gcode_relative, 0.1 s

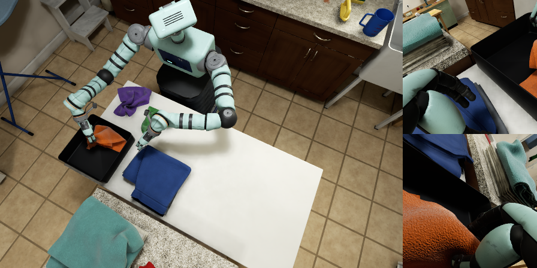R 681 -193 911, 16 -3 -99, 64 77 8, 21, tips 13 24 105, 18 58 105, 4 57 105. L 589 59 944, -3 -37 -93, -100 8 0, 45, tips 13 -10 105, 18 -68 106, 3 -68 106. Base. Camera 811 487 2014, -34 -16 -93, -45 89 1

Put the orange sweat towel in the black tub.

T1 G91 G1 X-0.2 Y3.0 Z-1.8 A-0.5 B0.2 C1.0 S18.6
T2 G91 G1 X0.0 Y0.0 Z0.0 A0.0 B0.0 C0.0 S45.2
